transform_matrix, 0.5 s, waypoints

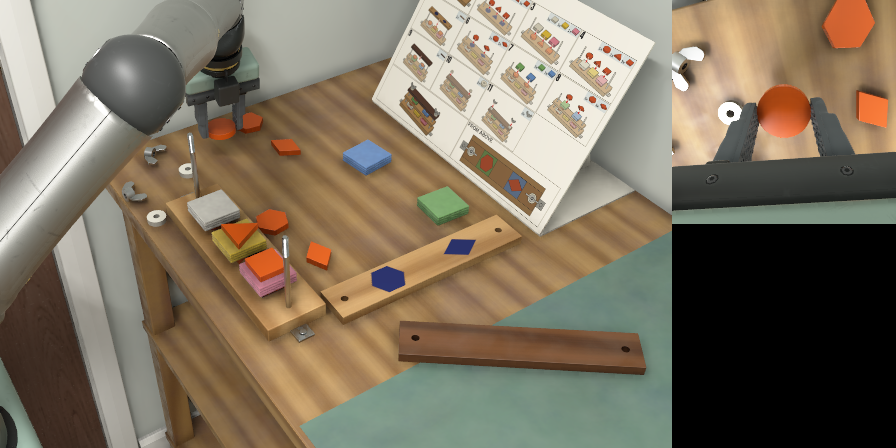R 560 296 885, 3 17 -98, 99 -13 0, 45. Camera 90 -766 1662, 41 64 -65, 84 -54 0
matrix: 0.130 0.991 0.027 0.560 0.976 -0.133 0.171 0.296 0.173 0.004 -0.985 0.885; gripper: 0.045

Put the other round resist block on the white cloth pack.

matrix: 0.214 0.976 0.036 0.533 0.961 -0.217 0.169 0.161 0.173 -0.002 -0.985 0.923; gripper: 0.035
